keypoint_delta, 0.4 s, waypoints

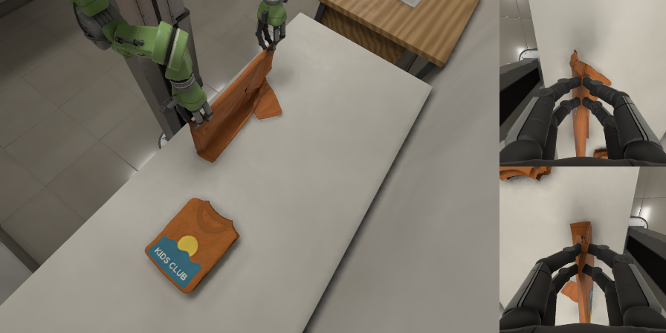R -113 629 397, 11 99 -8, -80 14 58, 1, tips 19 -6 147, 18 11 147, -18 4 147, -18 -12 146. L 123 615 718, 11 99 -8, 79 -13 -59, 0, tips 19 6 148, 18 -9 148, -18 -10 148, -18 6 148. Base. Camera 1622, 7 93 36, 100 -8 0

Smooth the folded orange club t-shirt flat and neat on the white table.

R499514501485504510492501505t500529482i500460473m500463473r500538476 L489515507490503508489501508t500471481i500542472m500541472r500458470 B500500500
